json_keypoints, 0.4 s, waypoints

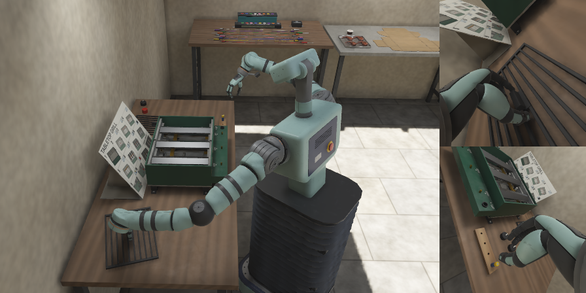R 596 -261 212, 0 0 -100, 34 94 0, 27, tips 12 20 104, 17 59 105, 3 59 105. L 406 635 21, 0 0 -100, -83 55 0, 31, tips 13 -9 105, 13 -69 105, 5 -36 63. Base. Camera -500 1150 1176, 52 -61 -59, -76 -65 1
{"right": {"points": [596.0, -261.4, 332.0, 588.0, -283.4, 212.0, 604.0, -239.5, 212.0], "thumb": [12.4, 19.7, 104.5], "index": [17.2, 59.0, 105.1], "middle": [3.1, 58.8, 105.1]}, "left": {"points": [406.4, 635.6, 141.2, 384.9, 649.4, 21.3, 427.0, 621.4, 21.1], "thumb": [12.9, -9.4, 104.7], "index": [12.6, -68.8, 105.4], "middle": [5.3, -36.4, 62.8]}, "base": [0.0, 0.0, 0.000]}

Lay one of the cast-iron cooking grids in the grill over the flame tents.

{"right": {"points": [596.3, -261.4, 331.7, 588.2, -283.4, 211.7, 604.3, -239.3, 211.8], "thumb": [12.5, 19.4, 104.5], "index": [17.2, 59.1, 105.1], "middle": [3.2, 58.1, 105.1]}, "left": {"points": [406.8, 635.7, 141.2, 388.8, 647.1, 21.3, 423.7, 624.0, 21.2], "thumb": [13.0, -15.4, 104.7], "index": [12.6, -61.5, 105.4], "middle": [5.3, -36.4, 63.2]}}
